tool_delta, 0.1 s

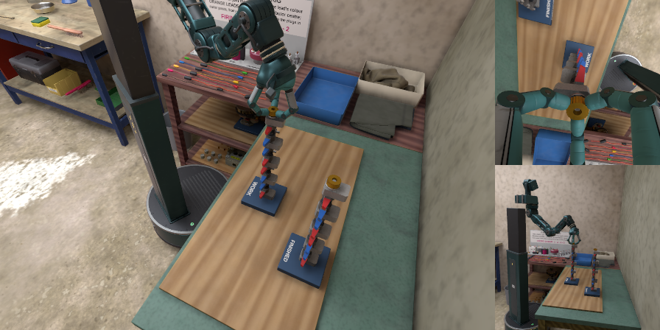R 75 453 612, 0 100 0, -74 0 68, 22, tips 0 -19 135, 17 10 136, -17 10 135. Base. Camera 842, 1 73 68, 100 -2 0

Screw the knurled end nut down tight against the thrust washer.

R500501499500500496486t500501500i499499499m500500499 B500500500
